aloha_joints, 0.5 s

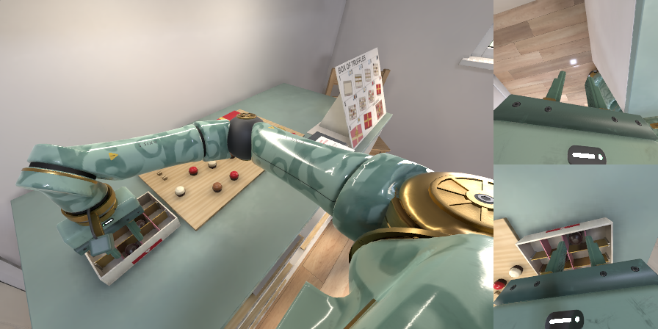R joints 94 16 -80 95 -141 120 32, 505 -24 845, 0 0 -100, -8 100 0, 38. L joints 89 52 -64 96 129 -131 -118, 550 311 888, 0 -1 -100, -45 -89 1, 38. Torso joints 200. Base. Head -46 42. Camera 188 -61 1240, 51 -54 -66, -72 -69 0
[1.548, 0.914, -1.111, 1.683, 2.258, -2.286, -2.061, 0.35, 1.633, 0.276, -1.402, 1.662, -2.469, 2.094, 0.565, 0.34, 0.200, 0.000, 0.000, 0.000, -0.810, 0.727]

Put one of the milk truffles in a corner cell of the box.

[1.548, 0.914, -1.111, 1.683, 2.258, -2.286, -2.060, 0.35, 1.698, 0.414, -1.386, 1.724, -2.405, 2.121, 0.481, 0.34, 0.200, 0.000, 0.000, 0.000, -0.808, 0.727]
